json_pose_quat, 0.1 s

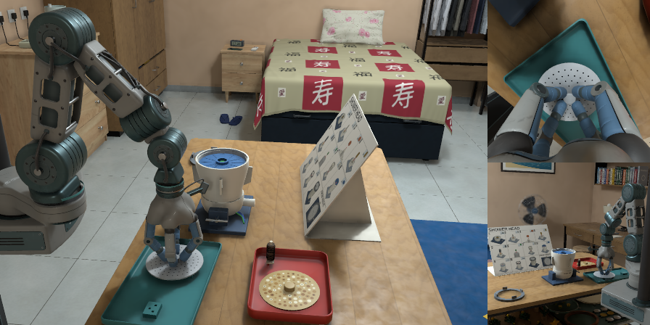R 437 -138 39, 0 0 -100, 0 -100 0, 19, tips 0 -18 158, 21 0 158, 0 21 158, -19 0 158. Base. Camera 554 -1037 675, 4 91 -41, 100 -4 1
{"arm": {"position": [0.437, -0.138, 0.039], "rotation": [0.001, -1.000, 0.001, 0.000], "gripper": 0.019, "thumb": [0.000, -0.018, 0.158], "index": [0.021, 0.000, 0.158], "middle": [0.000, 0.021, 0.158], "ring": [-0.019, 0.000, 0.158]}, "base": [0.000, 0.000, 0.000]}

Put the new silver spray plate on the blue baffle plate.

{"arm": {"position": [0.437, -0.138, 0.038], "gripper": 0.002, "thumb": [0.000, -0.012, 0.154], "index": [0.007, 0.000, 0.152], "middle": [0.000, 0.006, 0.151], "ring": [-0.006, 0.000, 0.151]}}
